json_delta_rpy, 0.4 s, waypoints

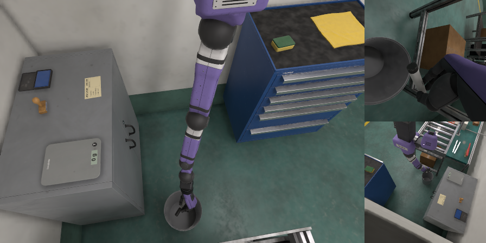R 158 365 457, 57 19 -80, -67 67 -31, 11, tips 15 33 122, 21 60 122, 4 59 123, -12 53 119, -28 55 107. Camera 194 557 1762, -7 -48 -87, -99 15 0

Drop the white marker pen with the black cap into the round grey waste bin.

{"arm": {"position": {"x": 0.0, "y": 0.0, "z": -40.0}, "rotation": {"roll": 0.2, "pitch": 0.3, "yaw": -0.8}, "grip": 0.00, "thumb": {"thumb_x": 1.1, "thumb_y": 8.4, "thumb_z": -2.5}, "index": {"index_x": -0.4, "index_y": -6.0, "index_z": -1.0}, "middle": {"middle_x": 0.2, "middle_y": -2.0, "middle_z": 0.0}, "ring": {"ring_x": 0.0, "ring_y": -0.1, "ring_z": 0.0}, "little": {"little_x": 0.1, "little_y": -0.1, "little_z": 0.3}}}
